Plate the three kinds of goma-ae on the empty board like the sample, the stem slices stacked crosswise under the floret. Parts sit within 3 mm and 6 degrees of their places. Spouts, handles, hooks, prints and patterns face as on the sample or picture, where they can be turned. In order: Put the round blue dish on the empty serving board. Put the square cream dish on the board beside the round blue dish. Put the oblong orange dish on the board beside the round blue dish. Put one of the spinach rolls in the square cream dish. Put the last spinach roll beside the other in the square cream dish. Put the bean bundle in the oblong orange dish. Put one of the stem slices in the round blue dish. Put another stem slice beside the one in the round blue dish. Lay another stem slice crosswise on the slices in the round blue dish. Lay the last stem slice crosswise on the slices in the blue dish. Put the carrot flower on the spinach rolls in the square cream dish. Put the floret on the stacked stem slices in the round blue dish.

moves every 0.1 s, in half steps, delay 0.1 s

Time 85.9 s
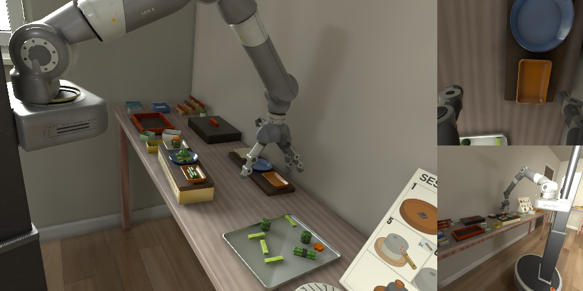C524 R553625493500600500592500539152t500411677i530615665m500589678r470615665e491487459

Rt500497499r500508493
R499494496t500507499m500492500
R500484489t500512500m500488500
R500470470m500488500
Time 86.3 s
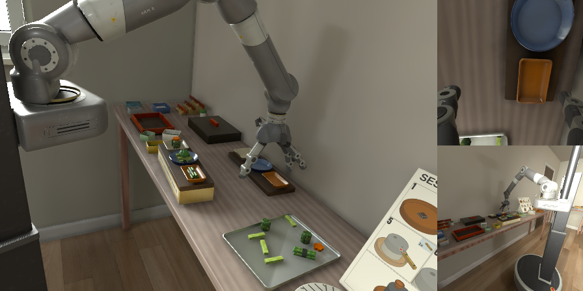C524 R553624493500600500592500539151t500411677i530624657m500586679r470624658e490487459

R500458448t500509499m500489499
R502452426t500508499m500489499
R501452414t500507500m500489500
R501456408t500507500m500488500
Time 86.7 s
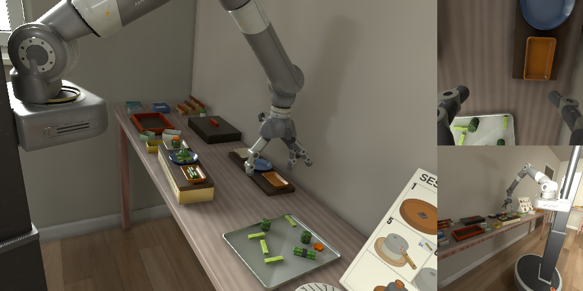C524 R554615480501600500592499539123t500424676i530624657m500570678r470624657e488479452

R503460407t500507500m500487500
R502464405t500507500m500488500
R500468404t500508499m500488500
R502470402t500508499m500488500
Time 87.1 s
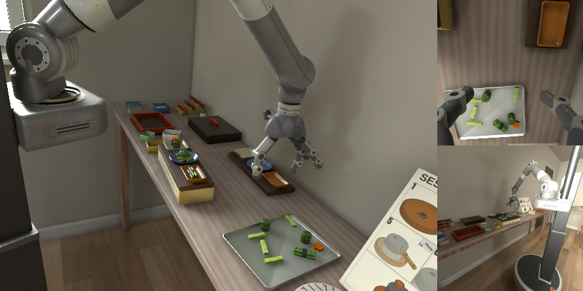C524 R554606459501600500592499539102t500431676i530624657m500556678r470624657e483471440

R502474402t500509500m500488500
R502478402t500509500m500488500
R503482401t500510500m500488500
R502486405t500510500m500488500
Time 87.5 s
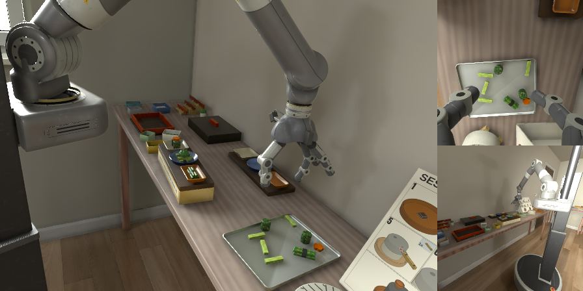C524 R554601438501600500592499540079t500440676i530624657m500543678r470624657e480467429

R501490417t500510500m500488500
R502494435t500512500m500488500e497502465
R500498456t500512500m500488500e498504474
R499500476t500512500m500490500e499504487
